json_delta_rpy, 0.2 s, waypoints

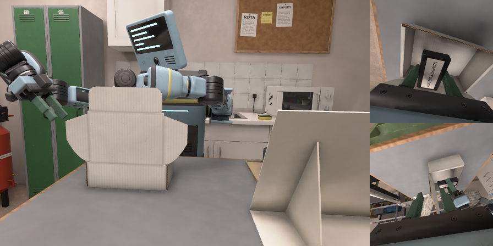R 627 -272 213, 2 65 -76, -100 2 -1, 41. L 554 -108 109, 20 1 -98, -4 100 0, 54. Base. Camera 1279 123 300, -99 -5 -15, -5 100 2

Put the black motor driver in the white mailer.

{"right": {"position": {"x": -0.1, "y": 0.0, "z": 0.1}}, "left": {"position": {"x": 1.8, "y": -10.9, "z": 0.0}, "rotation": {"roll": 0.0, "pitch": 0.0, "yaw": -2.5}, "grip": 0.40}}
